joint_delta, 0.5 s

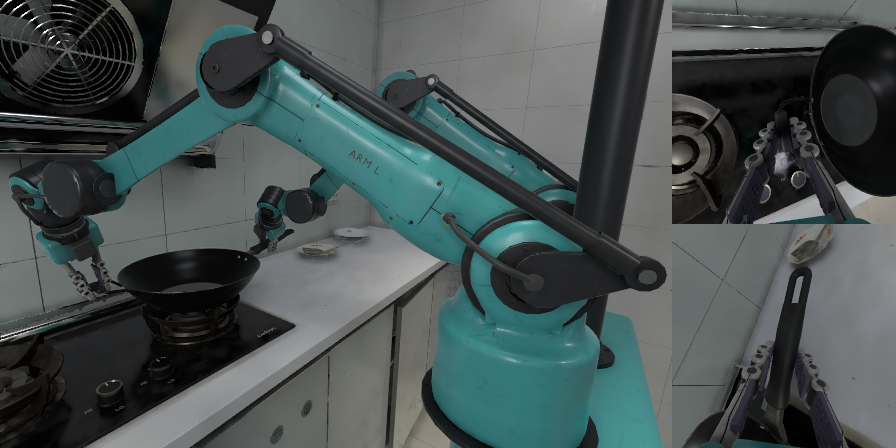R joints -11 54 136 -42 59 -64, 797 -182 165, 61 -47 -64, -76 -12 -64, 29. L joints 17 59 115 25 76 -17, 793 299 170, 34 -32 -88, 0 -94 34, 18. Torso joints 219. Camera -8 559 458, 57 -79 -20, -81 -59 2

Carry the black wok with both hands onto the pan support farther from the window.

R499510506506500497471 L502511506501501496482
